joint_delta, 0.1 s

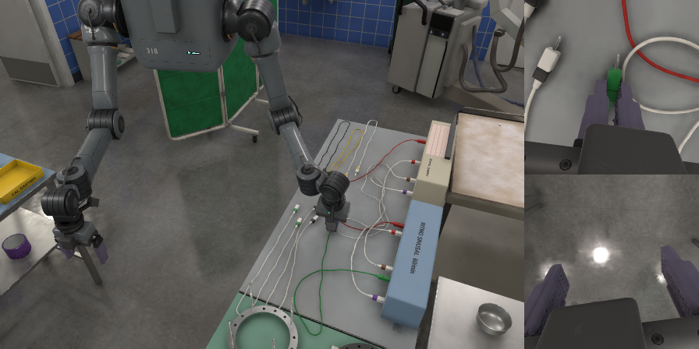R joints 29 -5 -10 67 3 -96 8, 585 -149 101, 0 0 -100, 0 -100 0, 94. L joints -6 12 24 89 44 -100 100, 284 525 19, -18 4 -98, 20 98 0, 11. Torso joints 591. Base. Camera 1196 503 996, -75 -17 -65, -19 98 -3

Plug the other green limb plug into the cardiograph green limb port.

L486513491528495477495489 B500500500
